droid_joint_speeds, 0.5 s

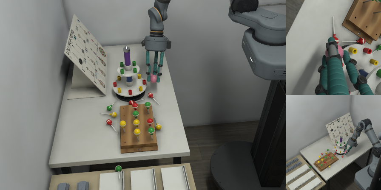R joints 48 -42 53 107 47 34 122, 545 -38 91, 7 39 -92, 12 91 40, 35. Torso joints 849. Base. Camera 512 1086 906, 6 -77 -63, -100 -4 -4

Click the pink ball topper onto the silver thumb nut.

[0.27, -0.27, -0.07, -0.12, -0.10, 0.13, -0.62, 0.77, -0.001, 0.000, 0.000, 0.000]
